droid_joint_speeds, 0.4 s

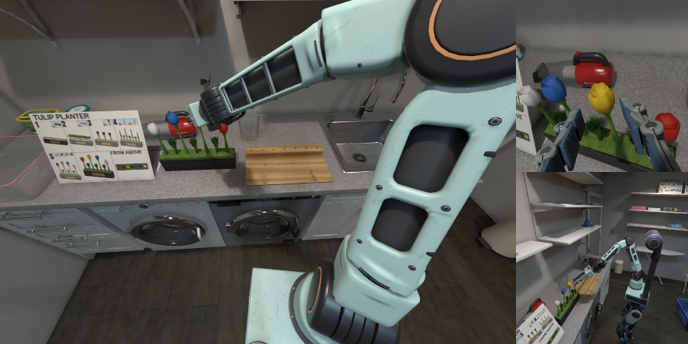R joints 18 23 68 117 74 -21 94, 525 393 298, 65 51 -56, 62 -79 1, 48. Torso joints 430. Base. Camera -3 142 652, 64 6 -77, 9 -100 0

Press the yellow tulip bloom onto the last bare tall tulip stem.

[0.56, 0.03, 0.65, 0.15, 0.22, -0.14, -0.24, 0.49, -0.001, 0.000, 0.000, 0.000]
